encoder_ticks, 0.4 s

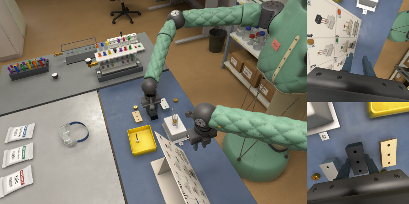R joints 87 28 -105 86 88 -73 -36, 859 -79 835, 0 0 -100, 100 8 0, 43. L joints 117 56 -123 108 101 -76 -39, 748 348 1039, 0 0 -100, -100 -7 0, 29. Torso joints 679. Camera 1017 800 1863, -13 -67 -73, -96 26 -6
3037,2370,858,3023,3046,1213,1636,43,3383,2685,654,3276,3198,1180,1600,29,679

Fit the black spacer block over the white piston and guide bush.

3089,2382,874,3051,3083,1169,1640,32,3386,2686,655,3277,3200,1177,1600,29,676
